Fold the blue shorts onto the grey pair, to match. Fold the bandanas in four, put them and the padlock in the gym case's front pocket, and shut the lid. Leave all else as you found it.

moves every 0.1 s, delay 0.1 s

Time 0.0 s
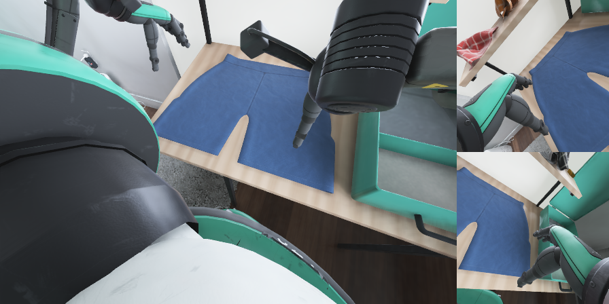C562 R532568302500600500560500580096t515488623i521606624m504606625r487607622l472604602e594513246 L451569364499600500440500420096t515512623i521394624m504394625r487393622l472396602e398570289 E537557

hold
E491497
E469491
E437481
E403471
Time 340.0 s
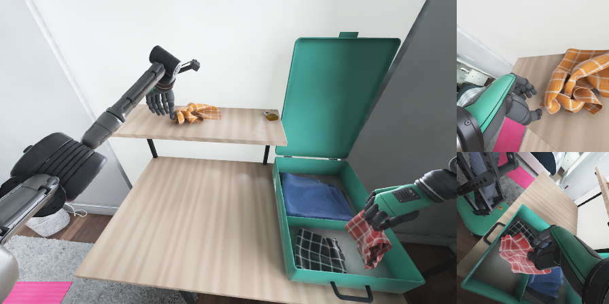C539 R603613309514599499402514511000t517545621i520560625m504558624r488554622l472556609e624543231 L440572399499600500566501425035t515478624i521428625m504428625r488427622l472425609e425552305 E506537

R504522499499500499500
R504524498499500499500
R502524499500500498500
R499524499
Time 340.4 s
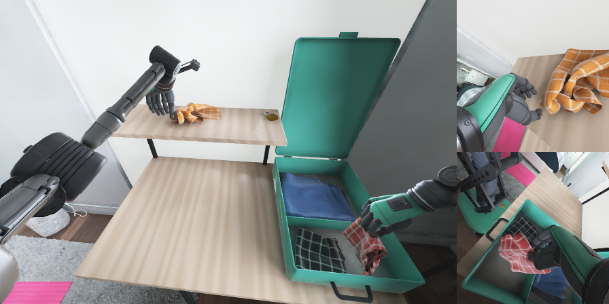C539 R605623309516599498402516511000t517545621i520560625m504557624r488554622l472556609e624545233 L440572399499600500566501425035t515478624i521428625m504428625r488427622l472425609e425552305 E506537

R494523500500500500500
R490521500500500502500e498505508
R486520502501500503500
R483519502501500503500
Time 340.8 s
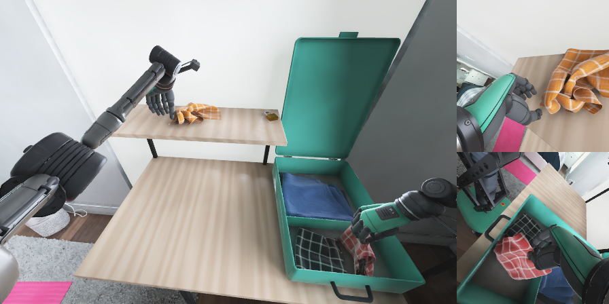C539 R602632309515599498402515511000t517545621i520560625m504557624r488554622l472556609e623548235 L440572399499600500566501425035t515478624i521428625m504428625r488427622l472425609e425552305 E506537

R482519501500500503500
R481517502501500503500
R480517502501500503500
R479515502500500504500
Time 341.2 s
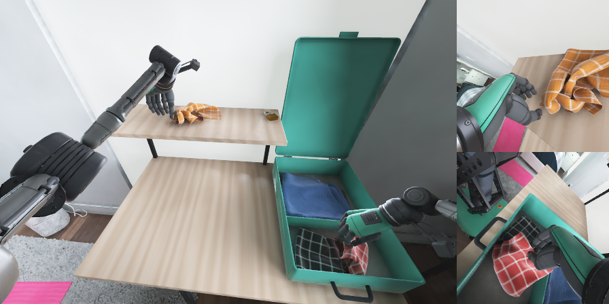C539 R595640310511599499401511511000t517545621i520560625m504557624r488554622l472556609e621552238 L440572399499600500566501425035t515478624i521428625m504428625r488427622l472425609e425552305 E506537

R478514503500500504500
R478513503501500504500
R477512503501500504500
R477512502501500505500
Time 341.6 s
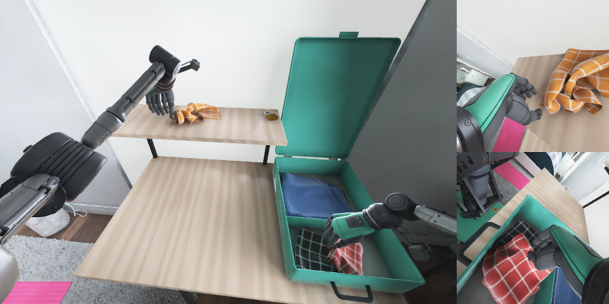C539 R585646311505600499401505511000t516545621i520560625m504557624r488554622l472556609e620556241 L440572399499600500566501425035t515478624i521428625m504428625r488427622l472425609e425552305 E506537

R476511503501500505500
R477511503500500504500
R477510503500500504500
R477510503501500505500
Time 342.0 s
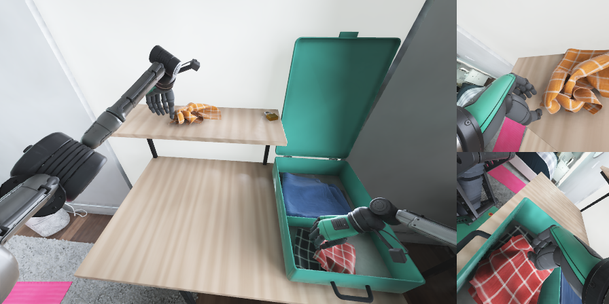C539 R575651313499600500401499511000t516545621i520560625m504558624r488554622l472556609e617561245 L440572399499600500566501425035t515478624i521428625m504428625r488427622l472425609e425552305 E506537

R478509502501500505500e494507507
R482507502501500504500
R486505502
R492504500500501501500
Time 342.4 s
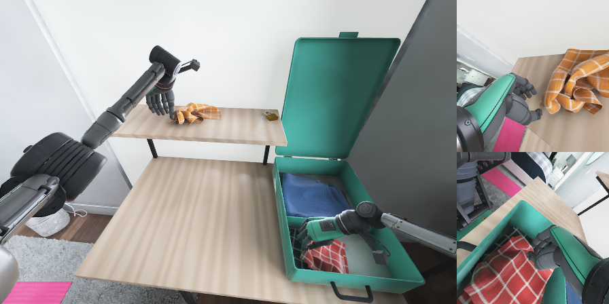C539 R567655314492600501401492511000t516545621i520560625m504558624r488554622l472556609e614564248 L440572399499600500566501425035t515478624i521428625m504428625r488427622l472425609e425552305 E506537

R495502500500500501500
hold
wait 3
R499500500
hold
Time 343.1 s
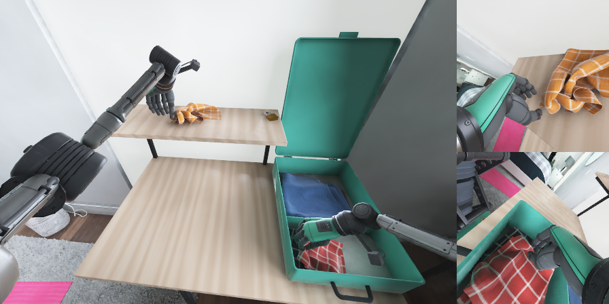C539 R565656314491600501401491511000t516545621i520560625m504558624r488554622l472556609e614566248 L440572399499600500566501425035t515478624i521428625m504428625r488427622l472425609e425552305 E506537

R497502500500501501500
R497503500t501517492i500486495
R497502501500500501500t501512496i500489497m500496499
R498501501500500501500t500510496i500490497m500497499
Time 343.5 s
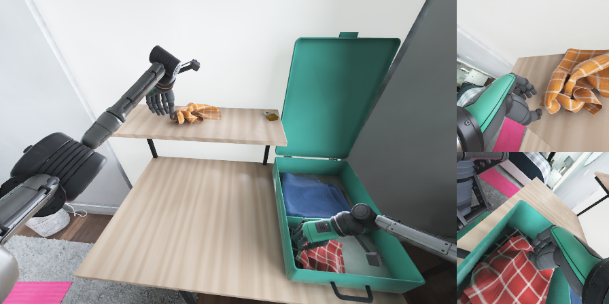C539 R564656314491600501401491511000t517545621i520560625m504558624r488554622l472556609e613566248 L440572399499600500566501425035t515478624i521428625m504428625r488427622l472425609e425552305 E506537

Rt500505498i500493497m500498499r500502500l500502500
R501500499t499496501i500497499m500501500r500504500l500504500
R502500499t498487502i500503500m500505500r500508500l500506500
R502500499i500502501m500503501r500506500l500506500
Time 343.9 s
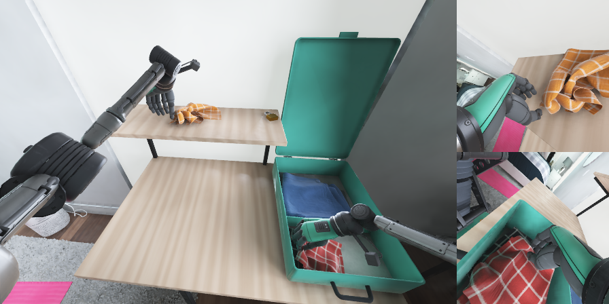C539 R564657315490599501401490511000t517543622i521559625m504558625r488556622l472558609e613567249 L440572399499600500566501425035t515478624i521428625m504428625r488427622l472425609e425552305 E506537

R502499500t499486502i500508501m500507501r500508500l500507500
R503498500t500495501i500503500m500502500r500503500l500504500
R503494500t500494501i500506500m500506500r500506500l501507500
R503490499500500499500t500499500i500501500m500501500r500501500l501502500
